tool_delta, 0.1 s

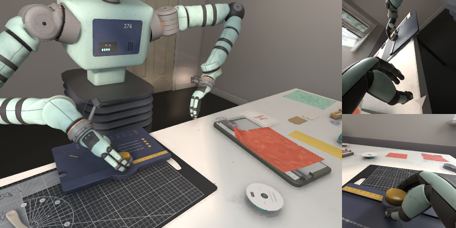R -104 370 470, 62 74 26, 47 -8 -88, 38, tips 13 14 104, 17 64 105, 4 65 105. L 122 368 779, -2 97 -23, 46 21 86, 28, tips 14 -18 105, 18 -59 106, 3 -59 105. Camera 1143, 3 43 90, 100 -7 0

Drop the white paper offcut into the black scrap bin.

R500500501500500500486t502519496i500487497m500494499 L500500500500500500498t499498500i500502500m500500500
